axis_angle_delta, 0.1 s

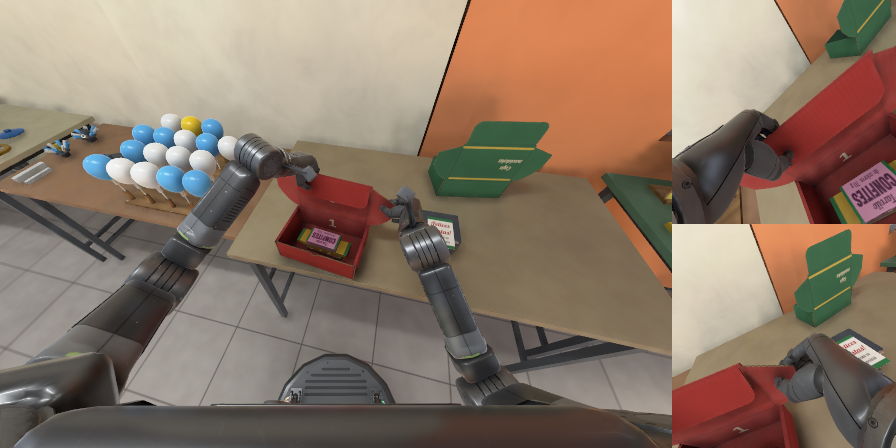R 497 -137 182, 64 51 -57, 63 -78 0, 0, tips 15 39 123, 21 51 124, 4 54 125, -13 59 120, -28 51 109. L 573 77 195, 15 -8 -99, -88 44 -17, 9, tips 18 -41 121, 21 -66 125, 4 -64 125, -12 -63 122, -27 -64 110. Base. Head 0 50. Camera 78 0 631, 63 0 -78, 0 -100 0

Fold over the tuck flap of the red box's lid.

right position: 0.0 -0.2 0.0; rotation: -0.11 0.18 -0.98 0.3; thumb: 0.3 1.8 -0.8; index: -0.1 -0.9 -0.4; middle: 0.0 -0.8 -0.4; ring: 0.0 -0.2 -0.1; little: 0.0 0.0 0.0
left position: 0.3 1.7 0.6; rotation: 0.23 -0.76 0.61 0.3; gripper: 0.5; thumb: -0.1 -0.1 -0.1; index: 0.0 0.2 0.0; middle: 0.0 0.1 -0.1; ring: 0.0 0.1 0.0; little: 0.0 -0.1 0.0
base: 0.0 0.0 0.0
head: 0.1 -0.2
